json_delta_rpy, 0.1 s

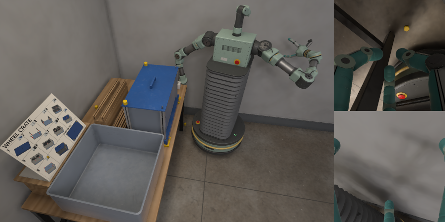R 333 -412 1042, 70 70 -13, 27 -43 -86, 142, tips 0 -82 146, 71 41 146, -71 41 146. L 50 462 382, -14 6 -99, 99 -6 -14, 24, tips 0 20 146, 17 -10 147, -17 -10 146. Base. Camera -1625 -273 1892, 64 35 -68, 46 -89 -3

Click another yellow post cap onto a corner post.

{"left": {"position": {"x": -0.1, "y": -14.5, "z": -4.0}, "rotation": {"roll": -0.5, "pitch": 0.4, "yaw": 0.0}}}
